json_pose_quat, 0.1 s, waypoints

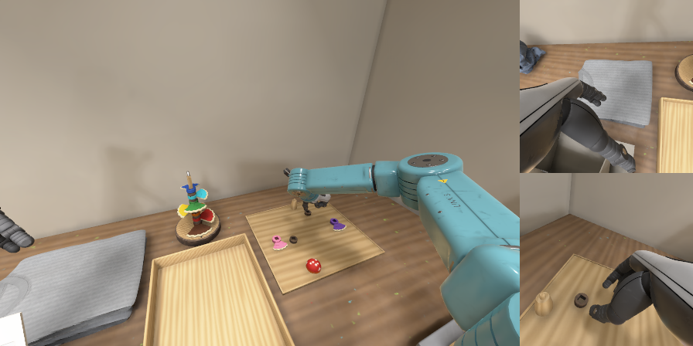R 539 -560 68, 34 -16 -93, -37 -93 2, 22, tips 15 21 124, 15 73 125, 6 44 74. L 586 131 284, -31 -40 -86, -79 -40 47, 96, tips 15 12 123, 21 -106 124, 4 -106 125. Base. Head -36 28. Camera 175 -53 531, 72 -51 -47, -58 -81 0
{"right": {"position": [0.539, -0.560, 0.068], "rotation": [0.046, 0.965, -0.183, 0.184], "gripper": 0.022, "thumb": [0.015, 0.021, 0.124], "index": [0.015, 0.073, 0.125], "middle": [0.006, 0.044, 0.074]}, "left": {"position": [0.586, 0.131, 0.284], "rotation": [0.258, 0.836, -0.483, -0.035], "gripper": 0.096, "thumb": [0.015, 0.012, 0.123], "index": [0.021, -0.106, 0.124], "middle": [0.004, -0.106, 0.125]}, "base": [0.000, 0.000, 0.000], "head": [-0.621, 0.492]}

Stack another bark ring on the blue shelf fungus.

{"right": {"position": [0.540, -0.564, 0.064], "rotation": [0.047, 0.965, -0.181, 0.184], "thumb": [0.015, 0.020, 0.124], "index": [0.015, 0.072, 0.125]}, "left": {"rotation": [0.259, 0.836, -0.483, -0.036]}}
